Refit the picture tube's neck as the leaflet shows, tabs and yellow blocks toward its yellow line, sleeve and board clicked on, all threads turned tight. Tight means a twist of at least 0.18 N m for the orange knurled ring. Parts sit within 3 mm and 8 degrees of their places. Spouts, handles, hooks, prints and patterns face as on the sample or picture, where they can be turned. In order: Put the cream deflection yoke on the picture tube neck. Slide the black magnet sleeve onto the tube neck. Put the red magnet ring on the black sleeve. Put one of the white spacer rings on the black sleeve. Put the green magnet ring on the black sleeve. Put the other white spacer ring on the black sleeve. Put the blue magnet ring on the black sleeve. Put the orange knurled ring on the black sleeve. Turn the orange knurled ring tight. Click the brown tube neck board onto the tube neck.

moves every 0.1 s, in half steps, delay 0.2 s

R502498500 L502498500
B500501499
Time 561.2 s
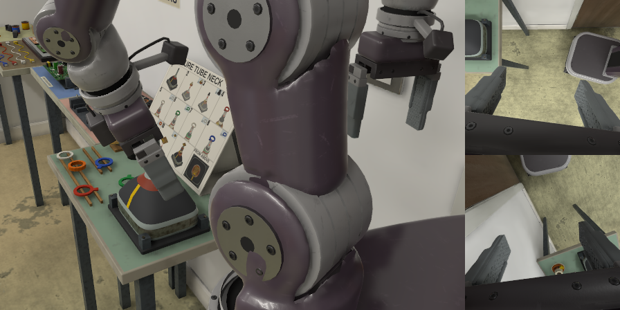C527 R555568403501600500405501469094e599476363 L477581394531590531541516410094e495479346

B501505496
B502510492
R498500498 B502515488
B503520484
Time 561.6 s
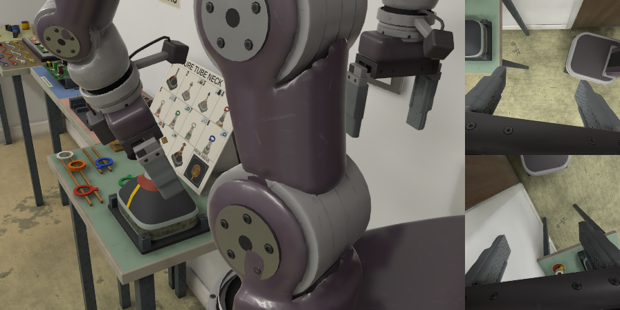C527 R554568403500600500404500470094e597476362 L476581395531590530540516410094e493479346

B504525480
B505529477
B506534473
B507538470
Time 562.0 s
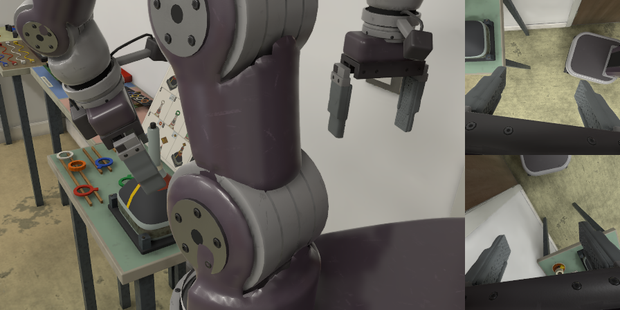C527 R547568401501600500403501476094e589476358 L469581398533590528534516408094e483479349

B508542467
B508546463
B509550460
B510553457
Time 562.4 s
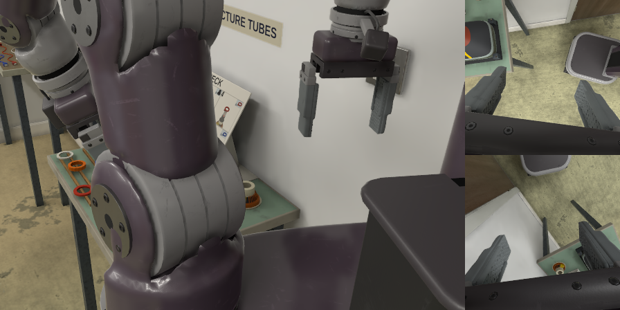C527 R536568400501600500401501486094e573476353 L458581405536590525525516405094e467479355

B511556455
B512559453
B512562450
B512564448
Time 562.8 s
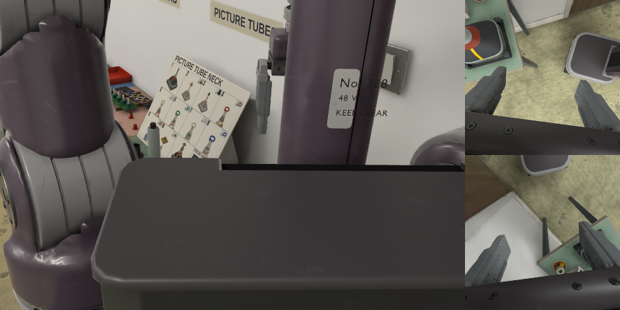C527 R521568401501600500400501500094e551476349 L444581416539590520511516402094e446479365

L500500500 B513567447
B514569445
B514569444
B515571442
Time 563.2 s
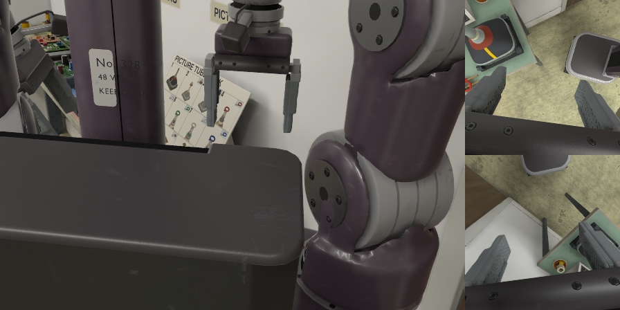C527 R503568404501600500401501516094e524476348 L430581431541590513496516401094e424479381

B515572442
B515572443
B515572442
B514571443
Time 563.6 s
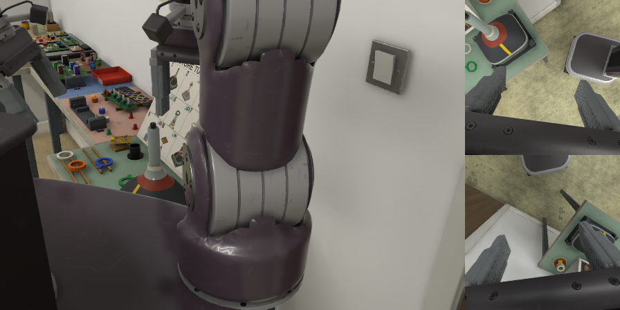C527 R485568411500600500406501533094e496476352 L417581451543590506478516404094e403479402

B514571443
B514570443
B514569444
B514568446
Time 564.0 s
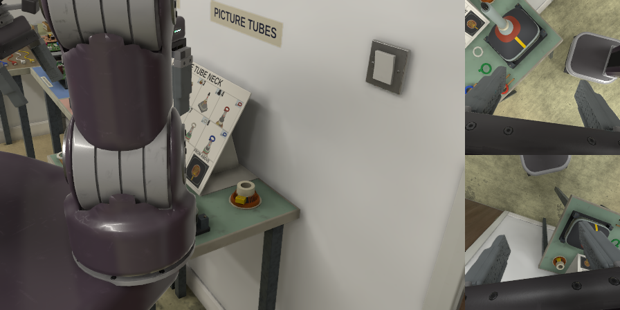C527 R468568420500600499413501549094e469476361 L409581472543590498462516409094e386479426

B513566448
B513563449
B512560451
B511558453
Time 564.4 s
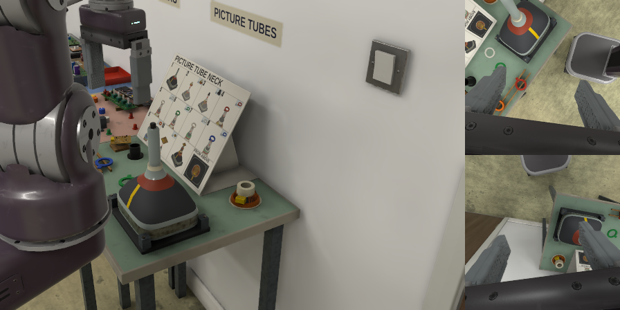C527 R454568432500600499422501563094e445476373 L404581493543590491447516417094e374479451

B510556456
B510552458
B509548461
B508545464
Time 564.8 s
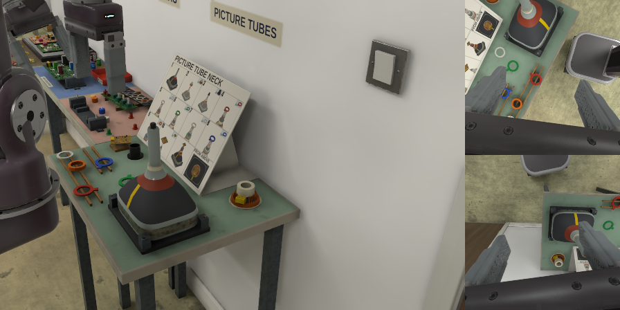C527 R444568444500600499431501573094e427476386 L403581510541590485436516425094e367479473

B507540468
B507536471
B506532475
B505528478
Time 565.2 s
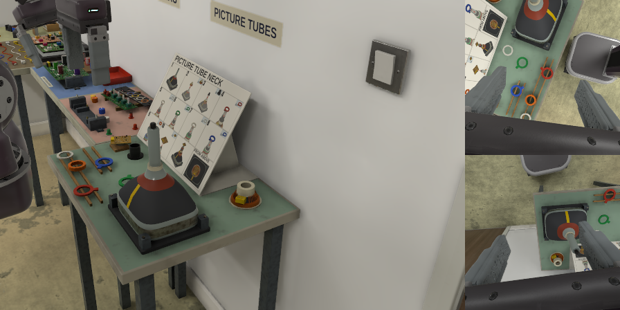C527 R438568453500600499439501579094e415476397 L404581523539590481429516431094e364479490

B504523481
B503518486
B502513490
B501508494
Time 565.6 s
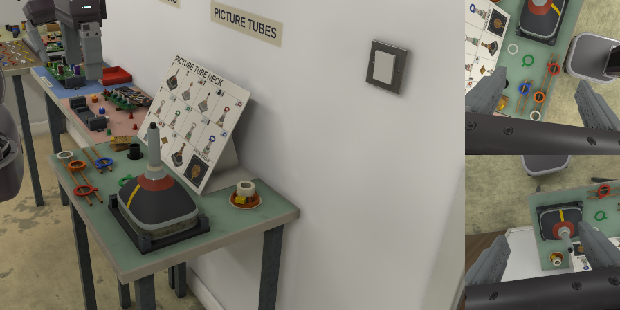C527 R435568459500600499444501583094e409476404 L404581531538590479425516436094e364479500

hold
hold
hold
hold
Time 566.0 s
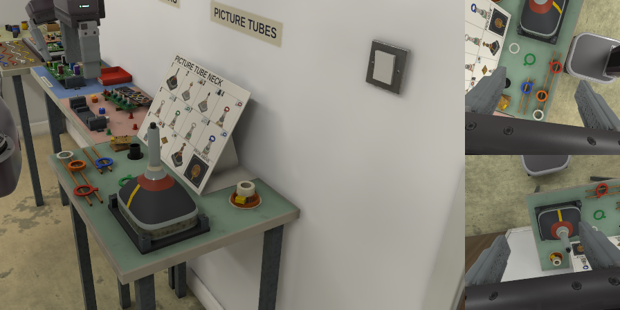C527 R434568460500600499445501583094e408476406 L405581532538590478425516436094e363479502

hold
R505508505502508502473
R515516511505516505500
R524528517508524509500
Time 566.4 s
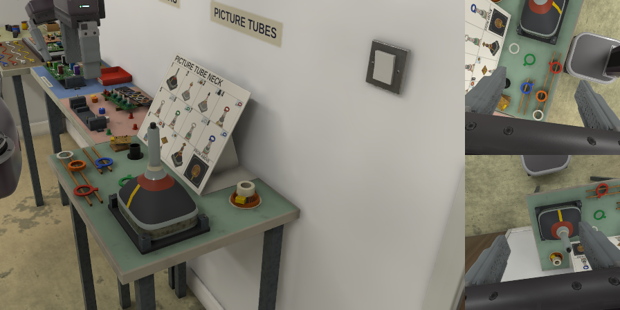C527 R435568460500600500447500585073e408476407 L405581532538590478425516436094e363479502

R532536524510530510500
R536540527510534510500
R536540527512536510500
R536540527512536510500
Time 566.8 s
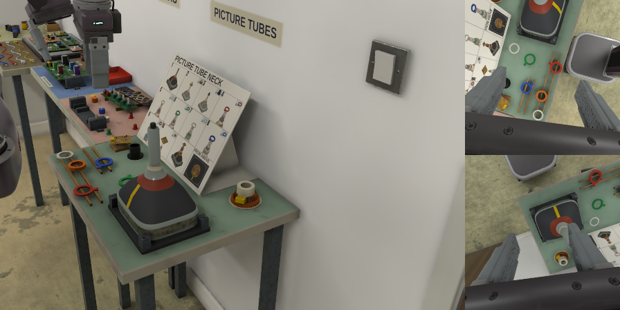C527 R441576465493599507466491594067e414477415 L405581532538590479425516436094e363479502

R535538527512534510500
R536538527512536510500
R536540525512536510500
R536540527512536510500
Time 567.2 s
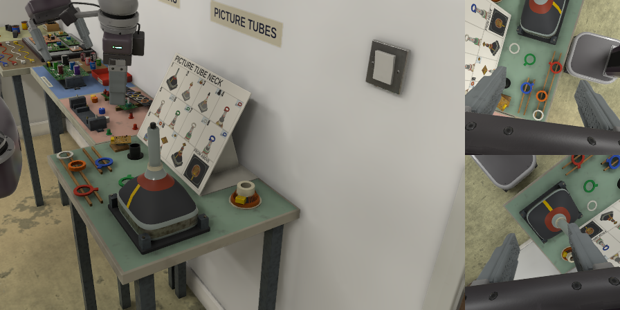C527 R449585471488598518493481598067e423481422 L405581532538590478425516436094e363479502

R536540527512536510500
R536538527512536510500
R536538527512534510500
R538538527512536510500
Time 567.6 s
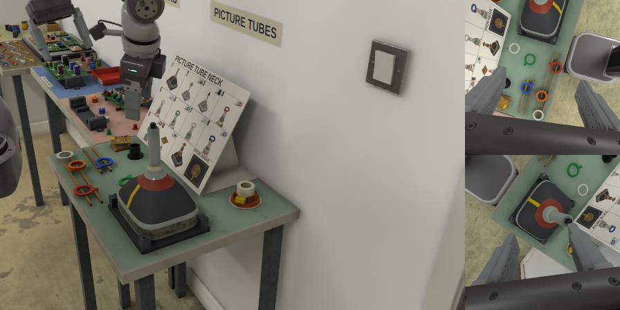C527 R457594478486595530521474594067e433487428 L405581532538590478425516436094e363479502

R538538527512536510500
R538538527512536510500
R536538527512536510500
R536538527512536510500
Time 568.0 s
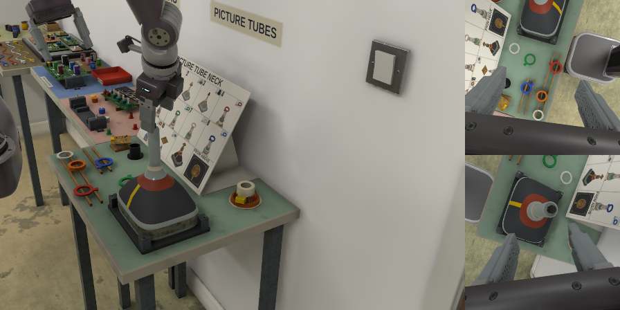C527 R465603484488591541547469582067e441495433 L405581532538590478425516436094e363479502

R538538527512536510500
R538538527512536510500
R538538527512536510500e532544516
R538536527512536510500e530542518
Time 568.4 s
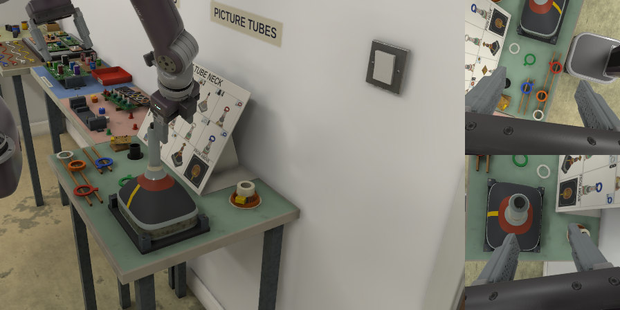C527 R474612490493586551570468564067e449504437 L405581532538590478425516436094e363479502

R540536526512536510500
R540538526512534510500
R538538527512536510500
R538536527512536510500
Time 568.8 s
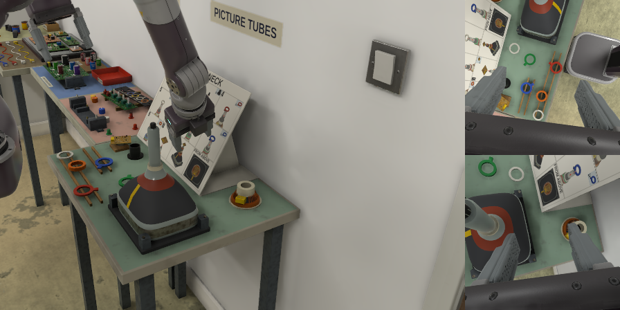C527 R483621496501581559586470541067e455514441 L405581532538590478425516436094e363479502

R538538525512536510500
R540538524512536510500
R540538526512536510500
R540538526512536510500
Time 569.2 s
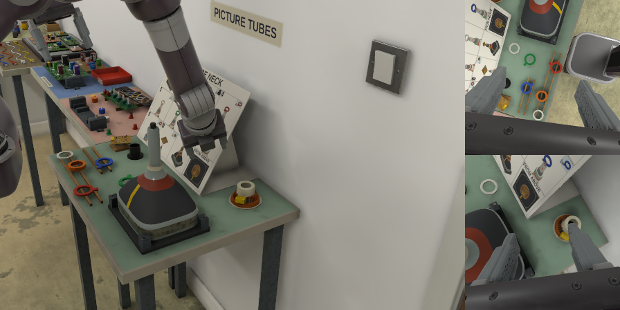C527 R492629502511576564596475514067e458525444 L405581532538590478425516436094e363479502

R540538526512536510500
R540536524512536510500
R540538524512538510500
R540536524512536510500
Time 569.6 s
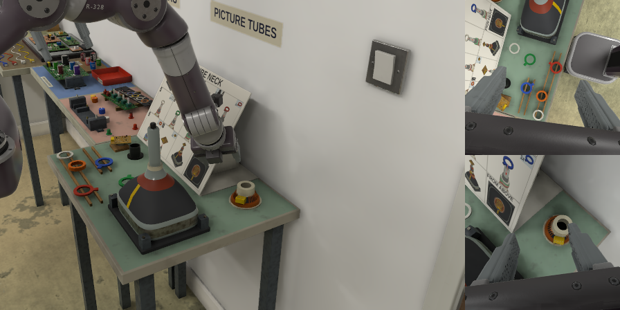C527 R501639508522572566598483486067e461537447 L405581532538590479425516436094e363479502

R540536524512536510500
R540538524512536510500
R538536523512534510500
R530528518510528508500
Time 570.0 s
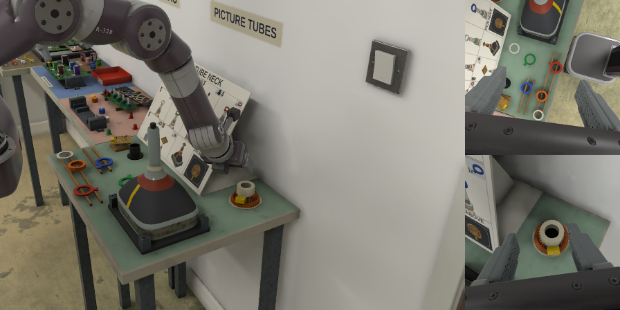C527 R510647513533569564591494460067e461550450 L405581532538590479425516436094e363479502

R521518512507520505500
R511506506504512501500
R502500502
hold
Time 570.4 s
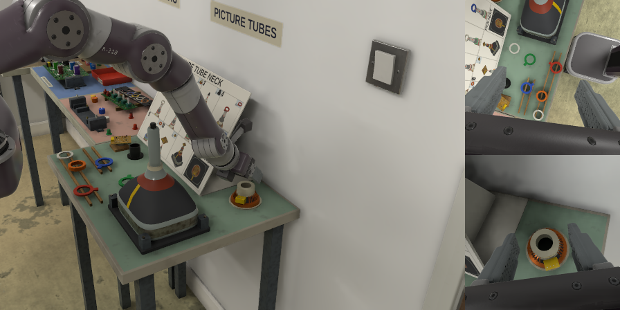C527 R515652516540567562584500446067e461558452 L405581532538590478425516436094e363478502

hold
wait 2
R498496498
hold
R499496496
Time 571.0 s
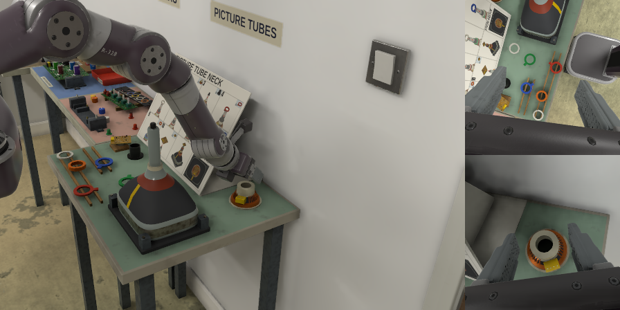C527 R515652516541567562584500445067e460558452 L405581532538590478425516436094e363479502

hold
hold
hold
R498508502
R499520506
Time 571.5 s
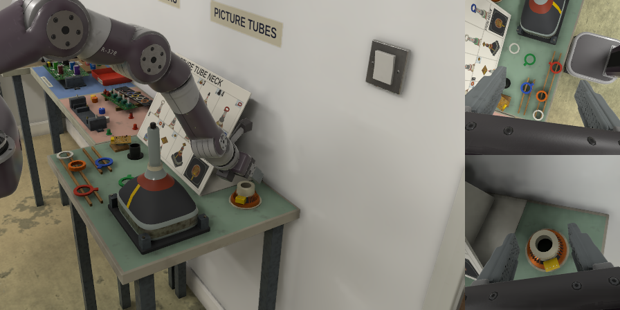C527 R515652516541567562584500445067e460557452 L405581532538590478425516436094e363479502

R502530508
R502536508
R501530506
R503520503
